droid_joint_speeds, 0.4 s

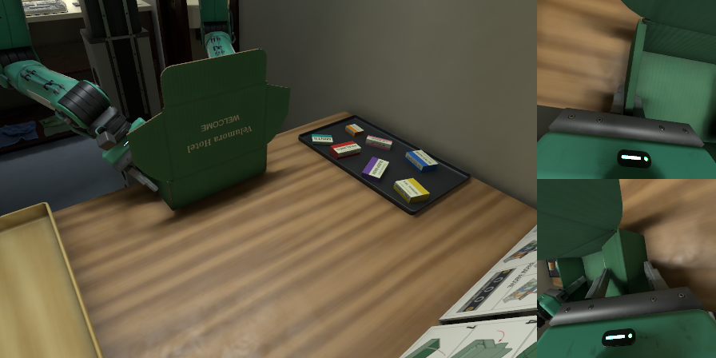R joints -10 6 -13 107 29 -66 14, 458 -96 815, 38 50 -78, 4 -85 -53, 64. L joints -11 7 -23 108 -9 -75 27, 428 138 782, 39 2 -92, 3 -100 0, 9. Torso joints 795. Base. Camera 1086 -278 1279, -64 48 -61, 58 81 4

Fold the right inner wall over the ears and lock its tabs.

[0.08, -0.11, -0.33, -0.01, -1.20, -0.31, 0.26, 0.58, 0.00, 0.00, 0.00, 0.00, 0.00, 0.00, 0.00, 0.99, 0.000, 0.000, 0.000, 0.000]
